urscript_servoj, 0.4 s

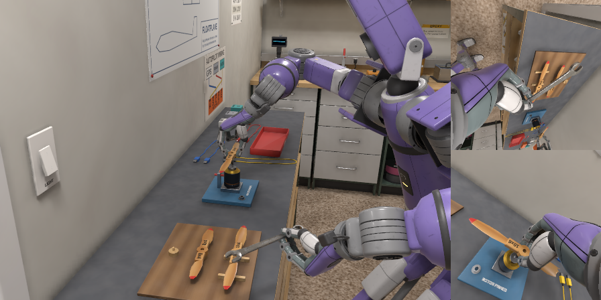R joints 143 68 -116 133 58 -79 88, 461 -251 138, 0 1 -100, 95 -33 0, 18, tips 15 28 124, 24 62 125, 6 61 125, -10 37 59. L joints 81 98 -71 122 -44 40 -70, 420 243 149, 43 -90 0, 0 0 100, 0, tips 16 -40 124, 24 -54 125, 6 -53 124, -10 -38 58. Torso joints 418. Base. Camera 623 916 583, -11 -93 -35, -99 12 1
servoj([2.4875, 1.1903, -2.0227, 2.3285, 1.0079, -1.3706, 1.5426]) # right
rq_move(207) # right
set_thumb([0.015, 0.028, 0.124]) # right
set_index([0.024, 0.062, 0.125]) # right
set_middle([0.006, 0.061, 0.125]) # right
set_ring([-0.010, 0.037, 0.059]) # right
servoj([1.4135, 1.7069, -1.2321, 2.1281, -0.7597, 0.6931, -1.2172]) # left
rq_move(255) # left
set_thumb([0.016, -0.040, 0.124]) # left
set_index([0.024, -0.054, 0.125]) # left
set_middle([0.006, -0.053, 0.124]) # left
set_ring([-0.010, -0.038, 0.058]) # left
set_torso([0.418])
set_base([0.000, 0.000, 0.0000])

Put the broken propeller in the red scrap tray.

servoj([2.6078, 1.4679, -2.0161, 2.3728, 1.0810, -1.3983, 1.2745]) # right
rq_move(246) # right
set_thumb([0.016, 0.040, 0.121]) # right
set_index([0.023, 0.055, 0.124]) # right
set_middle([0.006, 0.057, 0.123]) # right
servoj([1.4157, 1.7094, -1.2294, 2.1306, -0.7601, 0.6940, -1.2149]) # left
set_thumb([0.018, -0.064, 0.113]) # left
set_index([0.021, -0.042, 0.120]) # left
set_middle([0.005, -0.042, 0.118]) # left
set_torso([0.417])
set_base([0.000, 0.000, -0.0001])
